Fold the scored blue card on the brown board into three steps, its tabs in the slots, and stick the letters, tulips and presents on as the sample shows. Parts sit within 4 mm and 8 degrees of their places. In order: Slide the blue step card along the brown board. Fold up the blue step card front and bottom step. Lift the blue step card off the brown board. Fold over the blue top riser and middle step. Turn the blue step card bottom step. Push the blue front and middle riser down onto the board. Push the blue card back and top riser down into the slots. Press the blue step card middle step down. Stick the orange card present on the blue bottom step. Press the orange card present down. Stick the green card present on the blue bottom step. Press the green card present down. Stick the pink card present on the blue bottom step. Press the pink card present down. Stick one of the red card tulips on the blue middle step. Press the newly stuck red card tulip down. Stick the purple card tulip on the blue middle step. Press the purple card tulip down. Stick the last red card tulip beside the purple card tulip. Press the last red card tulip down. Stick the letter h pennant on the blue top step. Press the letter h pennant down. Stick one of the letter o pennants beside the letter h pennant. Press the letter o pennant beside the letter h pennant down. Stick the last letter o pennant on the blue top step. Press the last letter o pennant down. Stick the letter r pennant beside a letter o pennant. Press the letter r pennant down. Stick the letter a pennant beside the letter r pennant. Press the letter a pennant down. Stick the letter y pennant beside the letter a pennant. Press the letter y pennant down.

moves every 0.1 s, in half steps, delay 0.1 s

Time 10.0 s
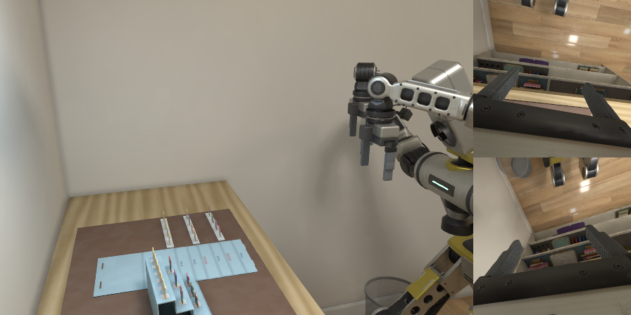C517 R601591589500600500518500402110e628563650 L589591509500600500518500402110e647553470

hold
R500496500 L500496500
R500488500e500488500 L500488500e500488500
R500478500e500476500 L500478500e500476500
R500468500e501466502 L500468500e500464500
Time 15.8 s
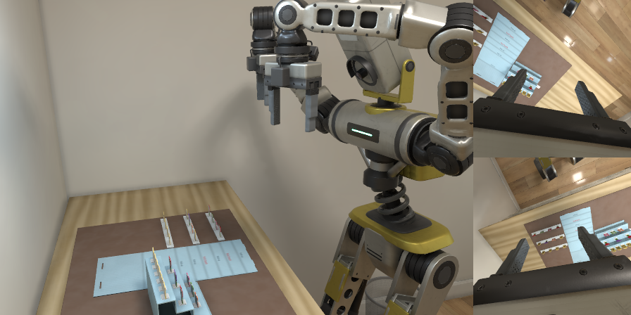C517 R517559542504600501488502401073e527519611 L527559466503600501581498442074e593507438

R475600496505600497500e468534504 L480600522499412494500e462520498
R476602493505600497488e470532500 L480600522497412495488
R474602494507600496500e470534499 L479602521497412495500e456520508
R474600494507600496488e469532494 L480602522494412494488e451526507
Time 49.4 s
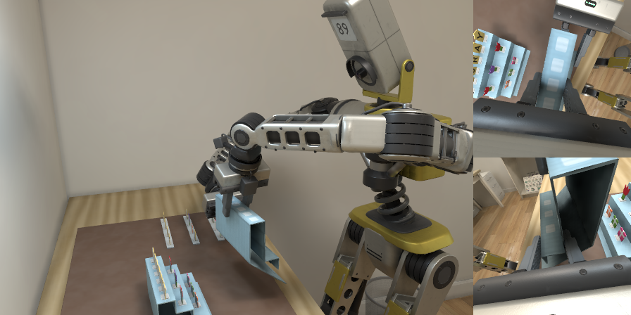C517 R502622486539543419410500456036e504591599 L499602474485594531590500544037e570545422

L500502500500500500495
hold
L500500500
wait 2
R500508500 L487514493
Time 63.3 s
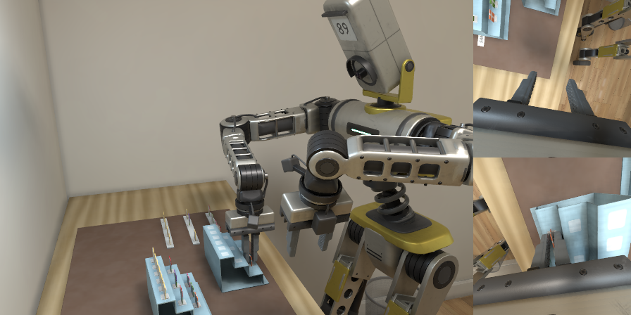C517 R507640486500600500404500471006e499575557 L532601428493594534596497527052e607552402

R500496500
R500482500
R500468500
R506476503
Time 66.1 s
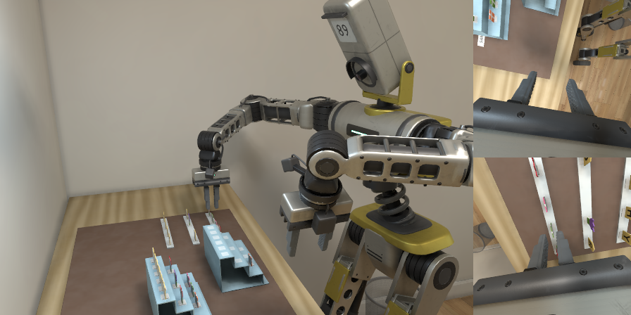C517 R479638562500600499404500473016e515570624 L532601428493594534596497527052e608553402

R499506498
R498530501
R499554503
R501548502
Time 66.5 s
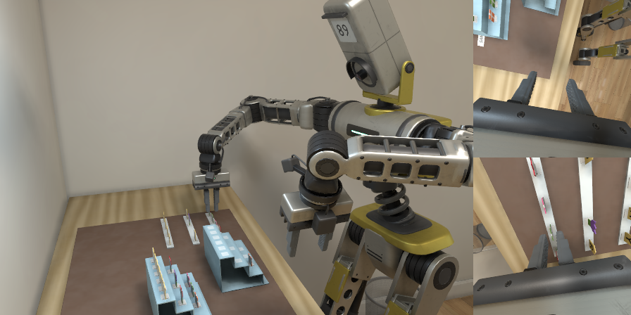C517 R479645562500600500404500474016e514572623 L532601428493594534596497527052e607553402

R500524500
R500506500
R500502500500500500484
hold
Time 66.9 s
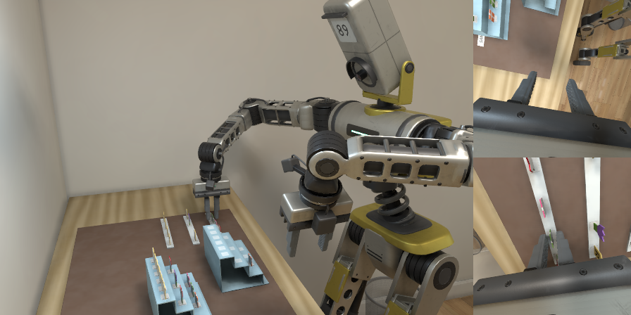C517 R479647562500600500404500474004e514572623 L532601428493594534596497527052e607553402

R500500500
hold
hold
hold
R500466500
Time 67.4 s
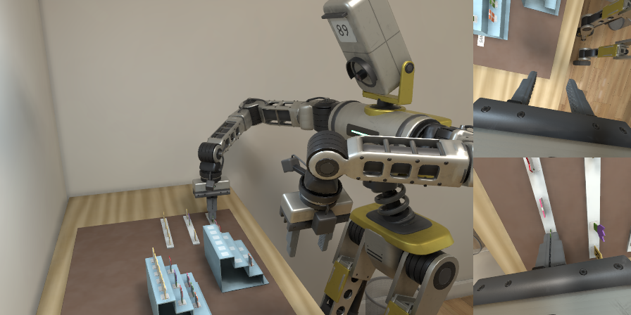C517 R479646562500600500404500474000e514572623 L532601428493594534596497527052e607553402

R502436492
R518434451
R536452404
R545466379500498500500e445490421
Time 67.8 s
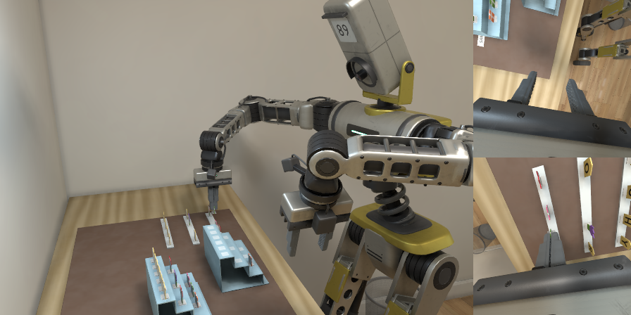C517 R484634549500600500404499473000e510570618 L532601428493594534596497527052e607553402

R547476375e445492409
R547484375500498500500e449496400
R547488375e455496390
R547486374
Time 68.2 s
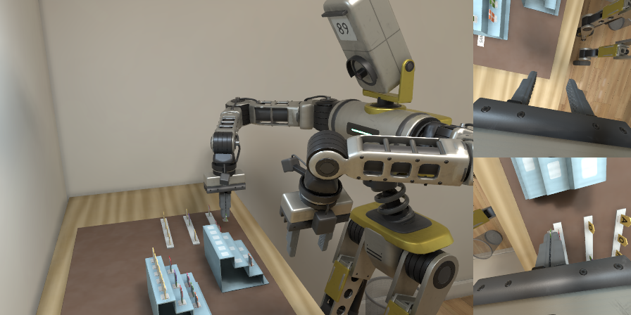C517 R493631525500600500404499472000e499569597 L532601428494594534596497527052e607552402

R547490374
R547500374499498498500
R545510383
R528508427498498501500
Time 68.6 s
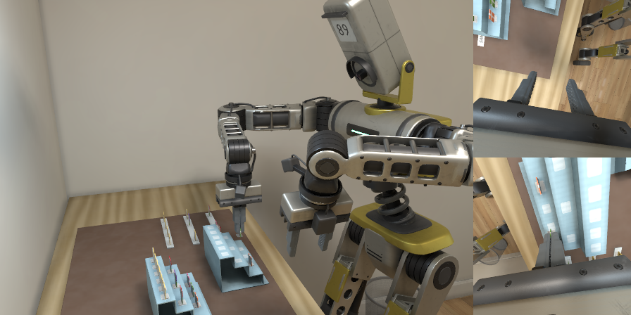C517 R504630496500600500404500471000e496570570 L532601428493594534596497527052e607552402

R511504475
hold
hold
hold
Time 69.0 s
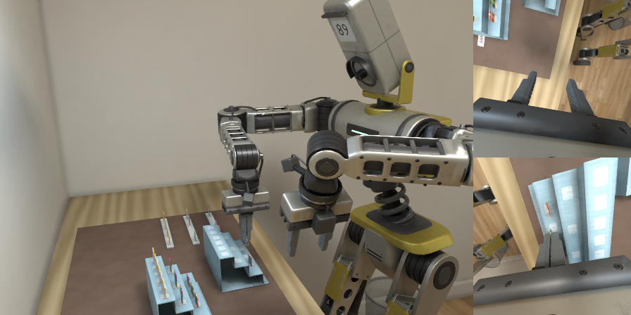C517 R505631495500600500404500471000e496570567 L532601428493594534596497527052e607552402

hold
R498500501
R497500502
hold
hold
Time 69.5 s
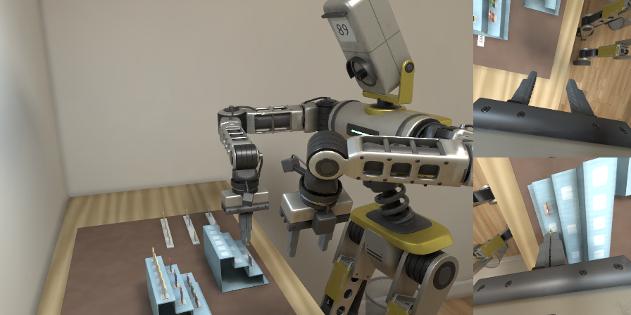C517 R504631496500600499404499471000e496570567 L532601428493594534596497527052e607553402

hold
R500532500
R500560500
R500552500
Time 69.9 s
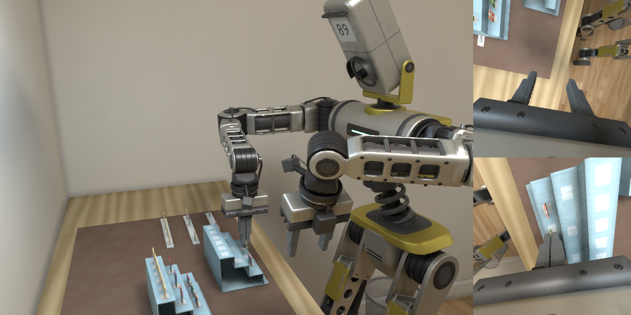C517 R504639496500600500404500471000e497573567 L532601428493594534596497527052e608553402

R500524500
hold
R500502500500500500510
R500502500500500500508
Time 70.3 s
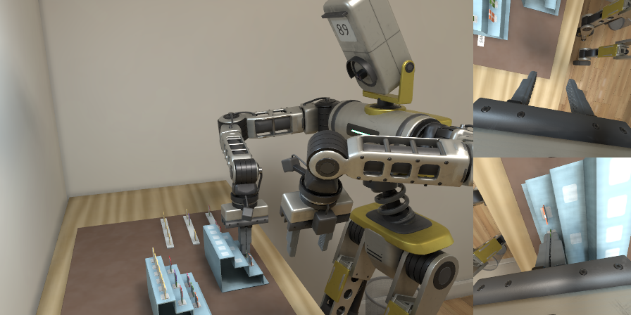C517 R504640496500600500404499471010e497575567 L532601428493594534596497527052e607553402

R500498500
R502482499
R502468499
R508476502
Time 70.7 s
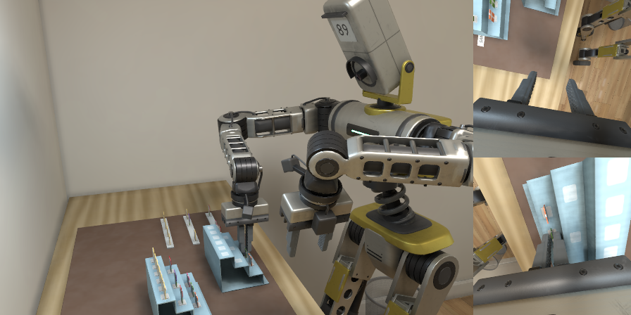C517 R504637495499600499404499471006e497573567 L532601428493594534596497527052e607553402

R514492504
R508508502
R503516501
R500514500
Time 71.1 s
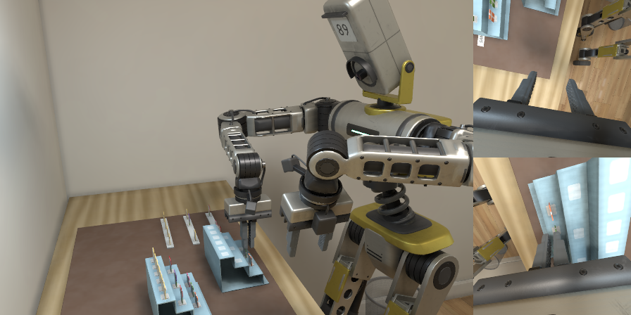C517 R506637496499600499404499471006e497573567 L532601428493594534596497527052e607552402

hold
hold
R500488500
R498472508502500499503
R476474552
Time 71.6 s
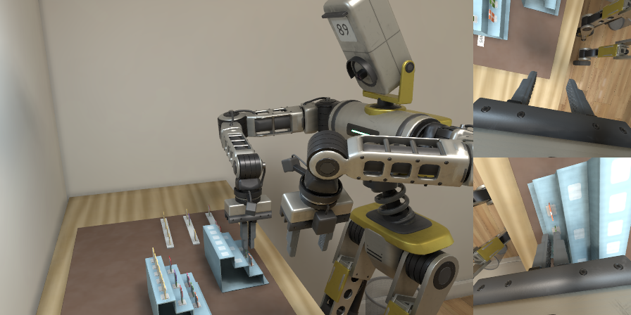C517 R506634497499600500404499471009e496572568 L532601428494594534596497527052e607553402

R455490600500502500500
R445498624e510490629
R445500627499502498505e521488625
R446502626
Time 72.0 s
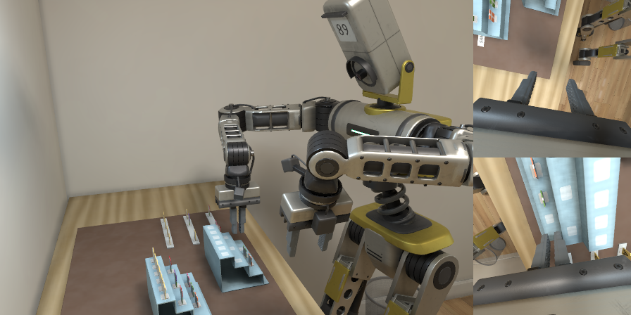C517 R497633517499600499404499472014e498570593 L532601428493594534596497527052e607552402

R445506624
R446518621
R452532611503502501500
R470526569
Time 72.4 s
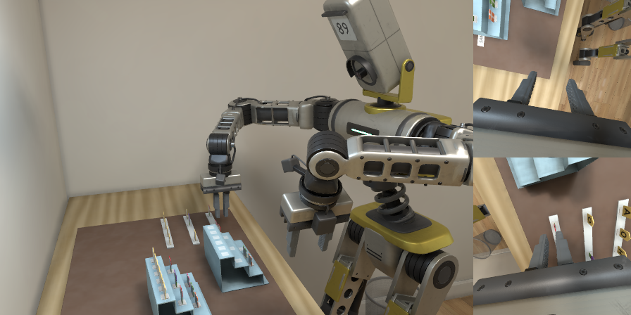C517 R484637546500600499404500473014e507570614 L532601428493594534596497527052e608552402

R489510525500500500503
R498500501500500500500
hold
hold
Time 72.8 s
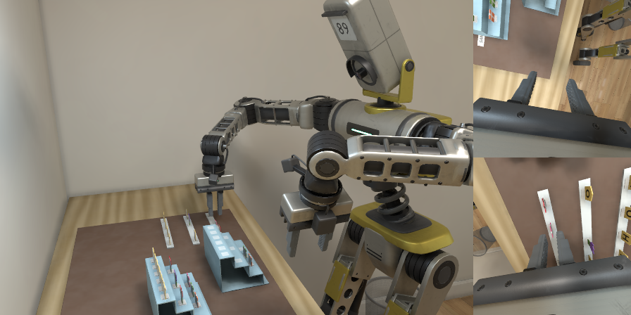C517 R482638549500600499404500473017e509571616 L532601428493594534596497527052e608552402

hold
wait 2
R501500497
hold
hold
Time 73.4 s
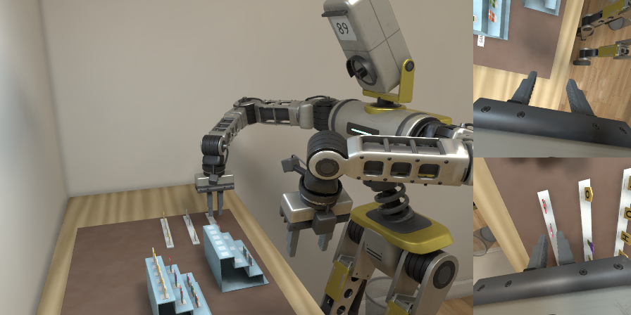C517 R482638549500600500404500473017e508571615 L532601428493594534596497527052e607552402

hold
R501530502
R500558504
R499550503
R500524500
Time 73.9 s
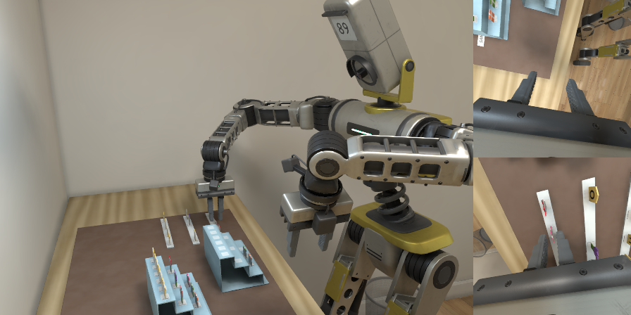C517 R483645550500600500404500473017e508574615 L532601428493594534596497527052e607552402

hold
R500502500500500500483
hold
hold
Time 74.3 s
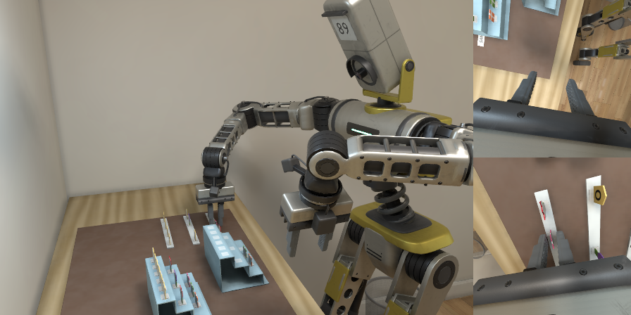C517 R483647549500600500404500473001e508574615 L532601428493594534596497527052e607552402

hold
hold
hold
R500466500
R503436494
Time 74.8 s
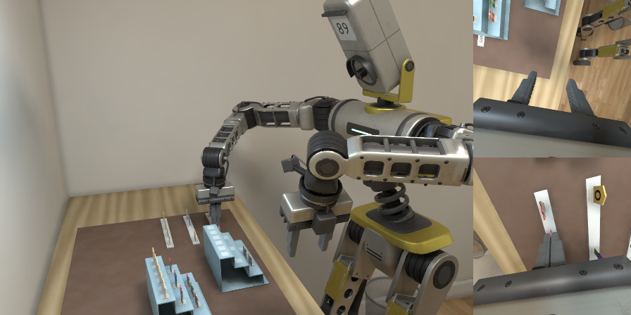C517 R482645549500600500404500473000e508573615 L532601428494594534596497527052e608552402

R517432461e486472483
R532448423
R540462400
R545474395500498500500
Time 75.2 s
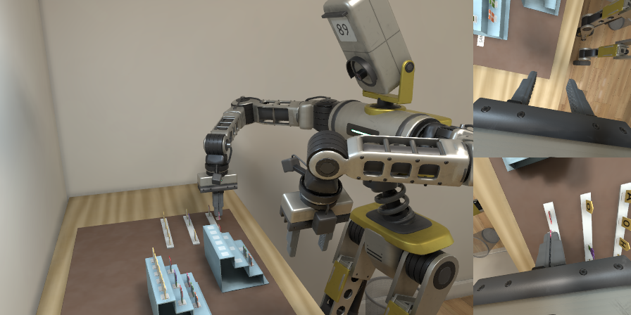C517 R488633535500600500404500473000e503569606 L532601428494594534596497527052e607552402

R547480394
R544484393500498500500
R544496393
R541506402
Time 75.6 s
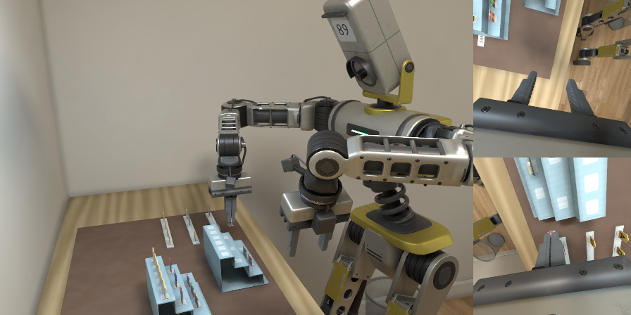C517 R498630513500600500404500472000e497569585 L532601428493594534596497527052e607552402

R526508440
R509504479
hold
hold
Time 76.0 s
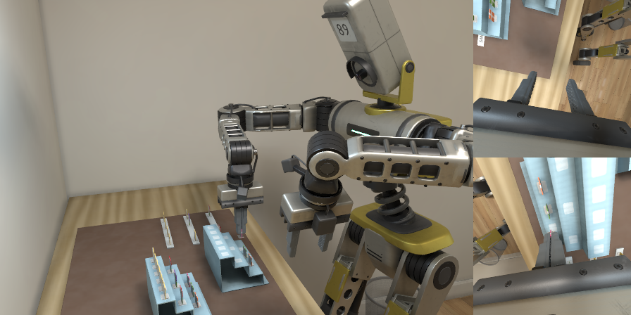C517 R502631505500600500404500472000e496570576 L532601428493594534596497527052e607552402

R500500500500498500500
hold
R500518500
R498548501
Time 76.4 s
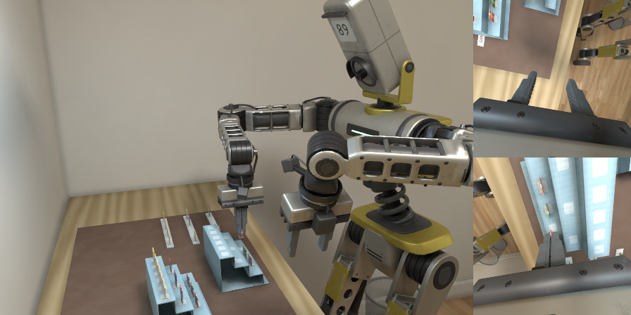C517 R502632505500600500404500471000e496571576 L532601428493594534596497527052e607552402

R500556500e502520495
R500536500
R500514500
hold
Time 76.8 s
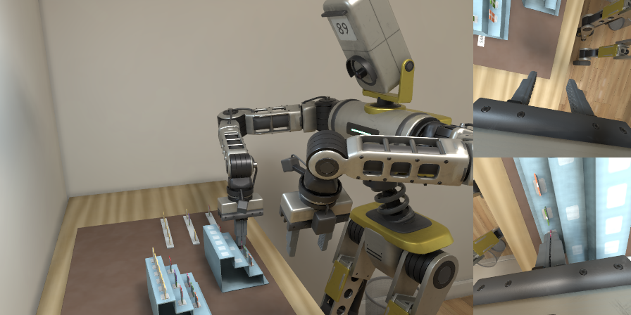C517 R502640505500600500404500471000e496574576 L532601428493594534596497527052e608552402

R500500500500500500510
R500500500500500500508
hold
hold
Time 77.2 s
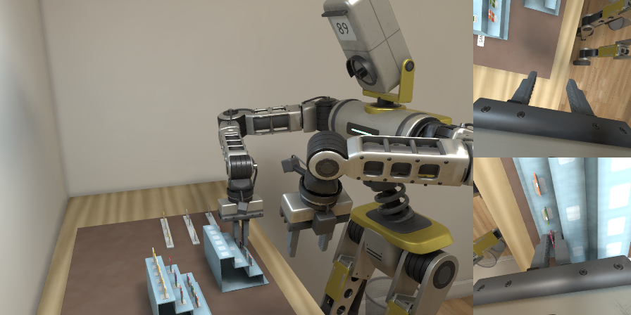C517 R502640505500600500404500471006e496574576 L532601428493594534596497527052e608552402

R500490500
R500472500
R504470500
R511484503
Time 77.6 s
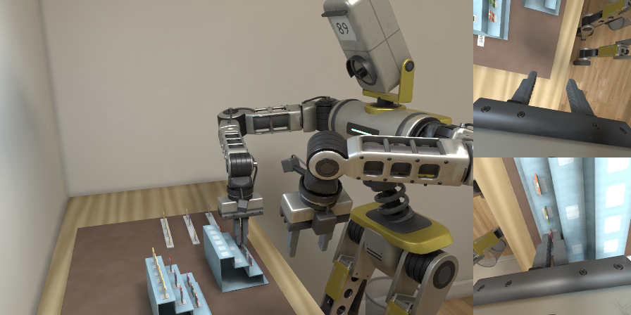C517 R502636505500600500404500471006e496572576 L532601428493594534596497527052e608552402

R512502505
R506514503
R501516502
R500508500
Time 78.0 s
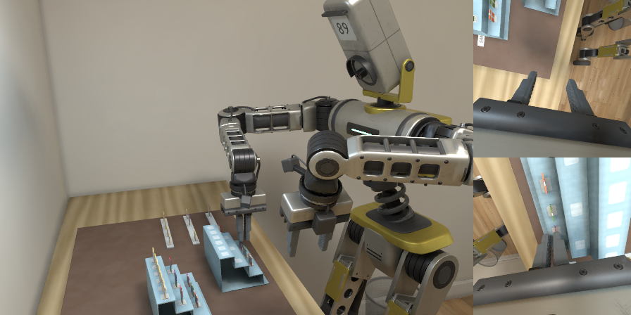C517 R504637505500600500404500471006e496572577 L532601428493594534596497527052e607552402

hold
hold
R500488500
R495472507500500500503
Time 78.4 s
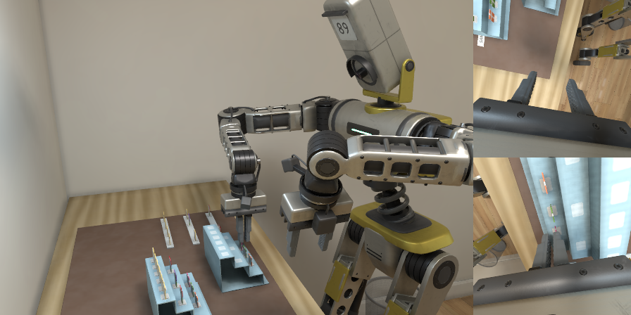C517 R504635505500600500404500471008e496572577 L532601428494594534596497527052e607552402

R475474541
R455490580500502500504
R445498599
R445504599500502500503
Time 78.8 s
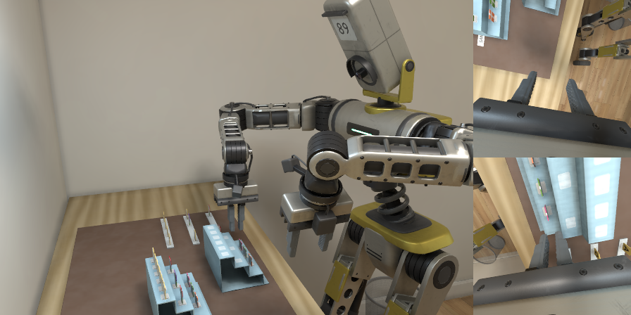C517 R495633520499600500404499472013e498570591 L532601428493594534596497527052e607552402

R448520595500502500500
R454534585500502500500
R472526552
R489508517
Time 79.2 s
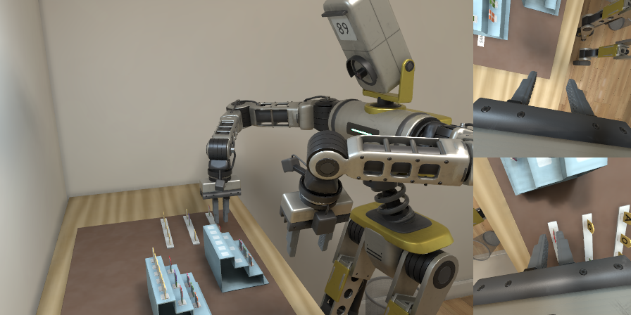C517 R486638536500600499404499473016e503572606 L532601428493594534596497527052e608552402

hold
hold
R501520502
R499538503
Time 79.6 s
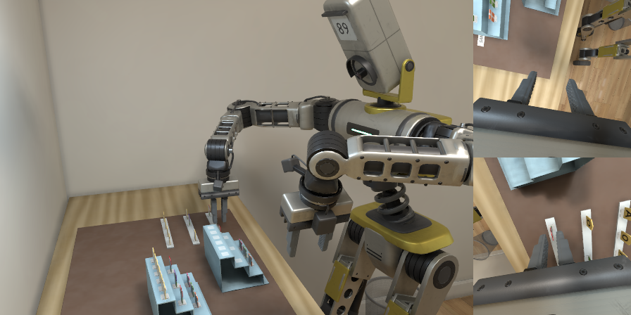C517 R486639537499600499404499473016e503572606 L532601428493594534596497527052e608552402

R499534503
R500518500e498498497
R500508500e498496497
R499502498500500500484
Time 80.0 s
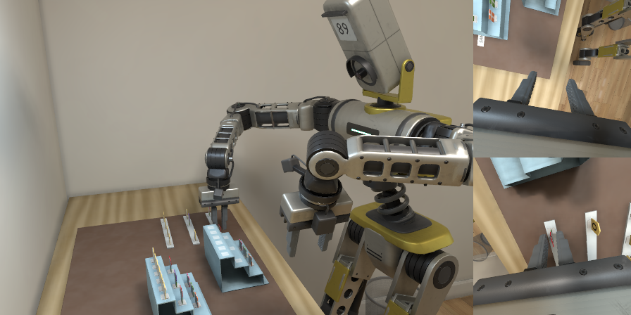C517 R486644537499600500404499473016e503573606 L532601428493594534596497527052e607552402

hold
hold
hold
hold
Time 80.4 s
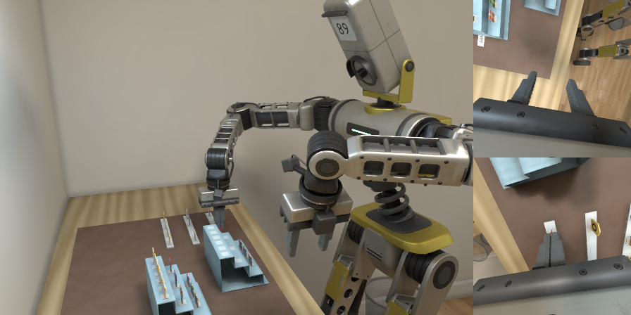C517 R486644537500600500404499473000e503573605 L532601428493594534596497527052e607552402

hold
R500466500
R503434494
R510426460
R519438423
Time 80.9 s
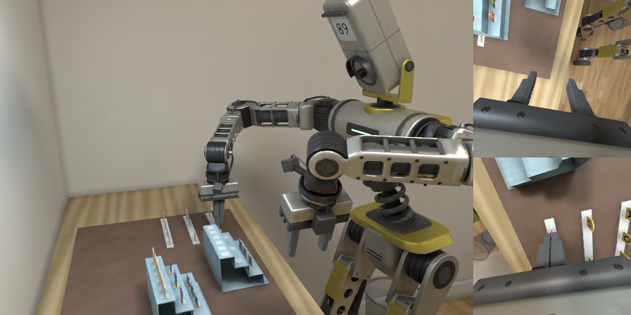C517 R486635536499600499404499473000e502570604 L532601428493594534596497527052e607552402

R523452398
R526464390
R527474389500498500500e479484393 Le500500500
R527478389
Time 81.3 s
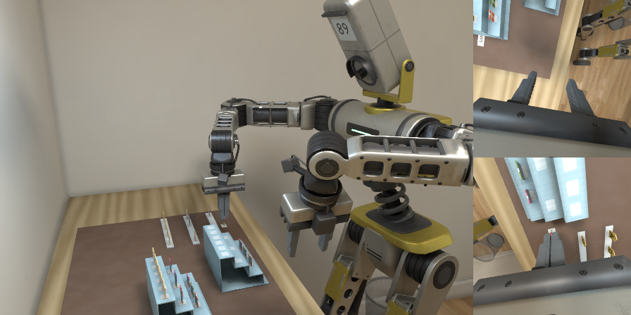C517 R492626514500600500404500473000e496566583 L532601428494594534596497527052e607552402

R526480387
R526480387500498500500
R526484387
R526490394
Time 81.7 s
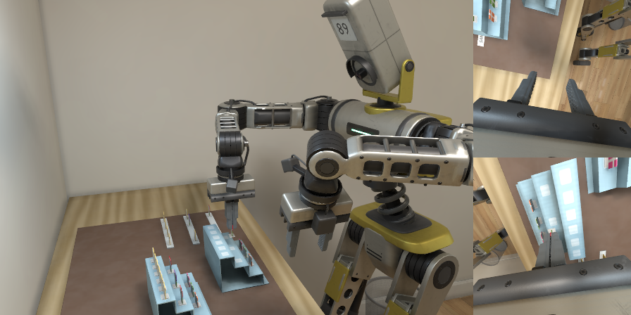C517 R497621490500600501404500472000e498565558 L532601428494594534596497527052e607552402

R518496433
hold
R498500501
R498500501497498499500
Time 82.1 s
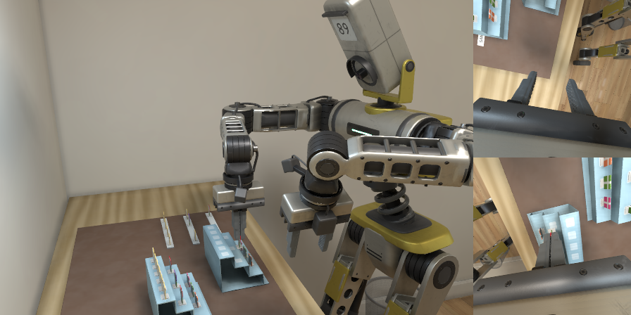C517 R501620478500600500404500472000e500564550 L532601428493594534596497527052e607552402

hold
hold
R500532500
R500560500
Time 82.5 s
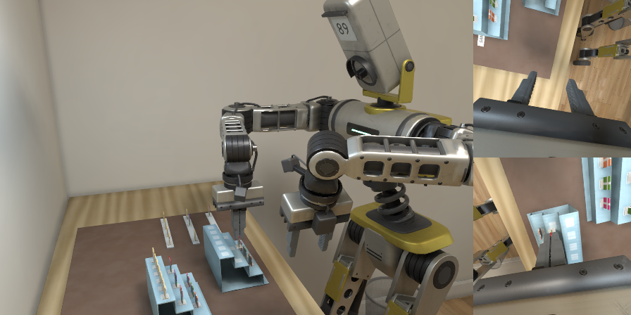C517 R500621478500600499404500471000e500566550 L532601428493594534596497527052e607552402

R500552500
R499524498
hold
R500502500500500500510
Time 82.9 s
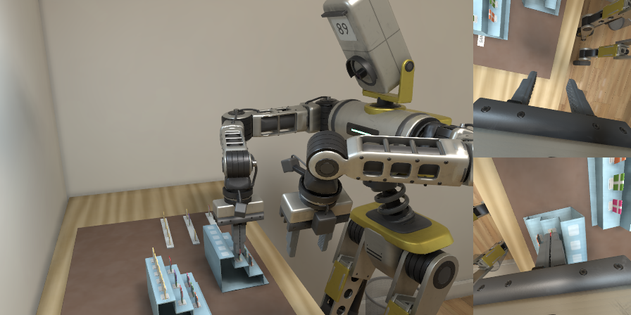C517 R500630478500600499404500471000e500569550 L532601428493594534596497527052e607552402

R500500500500500500508
hold
hold
R500498500
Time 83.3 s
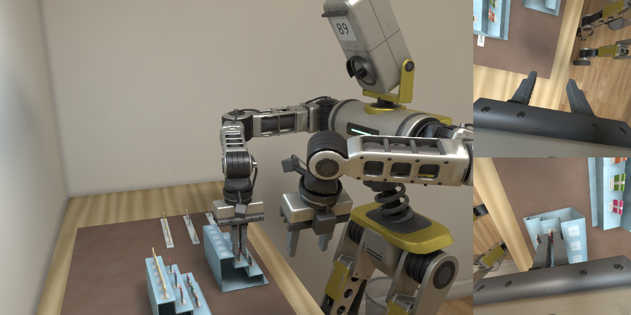C517 R501630478500600499404500471006e500569550 L532601428493594534596497527052e607552402

R500482500
R501468502
R508476502
R514494504
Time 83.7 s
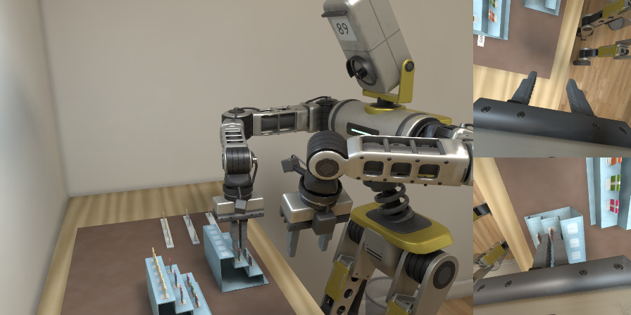C517 R501626478500600499404500471006e500567550 L532601428493594534596497527052e607552402

R511510503
R503518501
R500514500
hold
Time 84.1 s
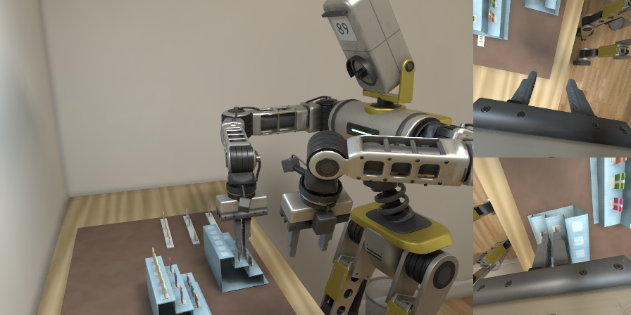C517 R502627478500600499404500471006e500568551 L532601428493594534596497527052e607552402

hold
R500488500
R496470509
R473460550
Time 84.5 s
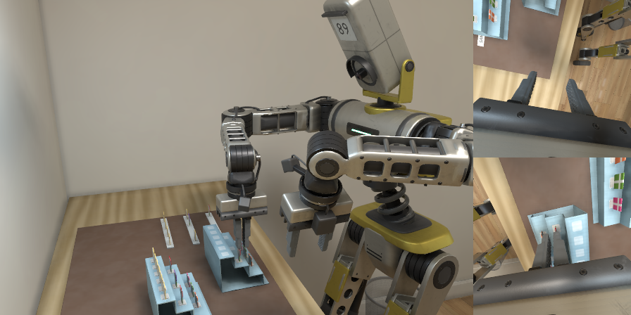C517 R502624479500600499404500471006e500567551 L532601428494594534596497527052e607552402

R449468597500502500503
R437492622
R436516624
R437532622
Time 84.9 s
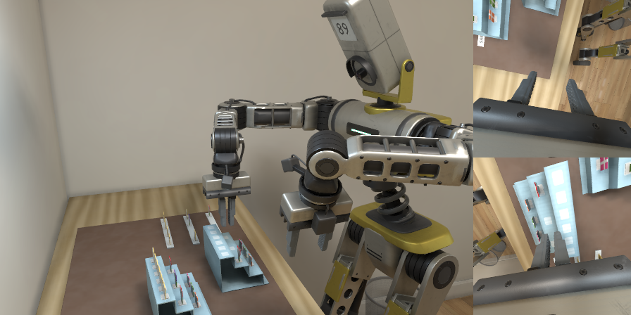C517 R490622502500600499404500471009e496566574 L532601428493594534596497527052e607552402

R436536620502502499504e508510605
R437538622e517508596
R438538619
R438538619
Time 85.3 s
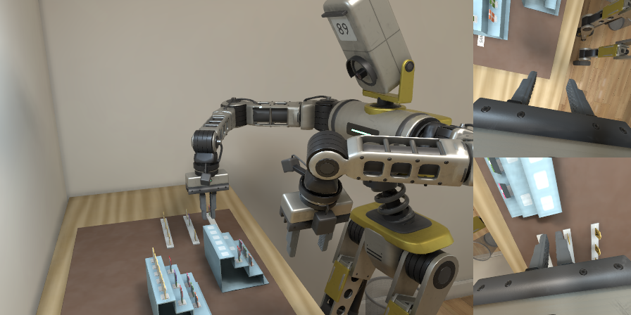C517 R474631531500600499404500472013e499568596 L532601428493594534596497527052e608552402

R436536620501502502503
R437534622
R441530613
R462518571
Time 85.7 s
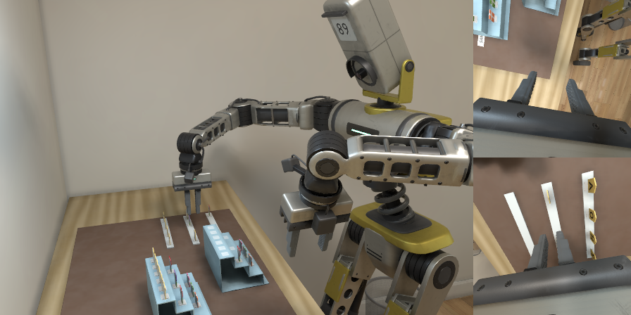C517 R463637553500600500404500473016e506571611 L532601428493594534596497527052e608552402

R487506526
R500500500
hold
R502502499
